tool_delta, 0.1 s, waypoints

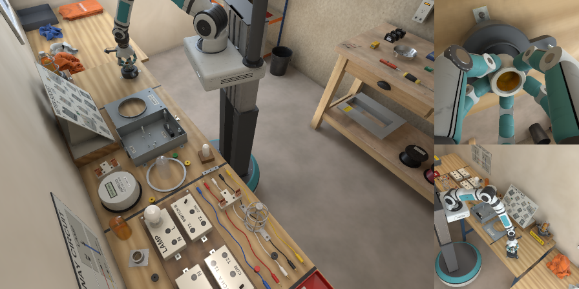R -555 927 1379, -17 96 23, 55 -10 83, 34, tips 0 -24 146, 23 -7 146, 15 21 146, -15 20 146, -24 -8 146. Base. Camera 1889, 0 78 62, 100 0 0

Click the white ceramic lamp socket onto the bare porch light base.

R499500504500500501486t499518491i478509488m484478485r518476482l525508484 B500501500
